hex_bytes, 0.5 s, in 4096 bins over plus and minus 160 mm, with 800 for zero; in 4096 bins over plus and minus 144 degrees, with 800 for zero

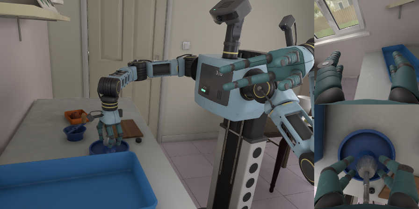R -159 434 823, 0 100 0, -63 0 78, 53, tips 18 -35 131, 19 35 131, -19 34 131, -19 -35 131. L 178 71 417, -87 22 -43, -37 26 89, 112, tips 19 66 131, 19 -66 131, -19 -66 131, -19 66 131. Base. Camera 495, 2 31 95, 100 -7 0

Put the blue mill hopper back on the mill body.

80A81D3837FD8387D655E7FE79280280087680280087D80380078A802800800800800800800000800800800800800800800800800800800800800800800
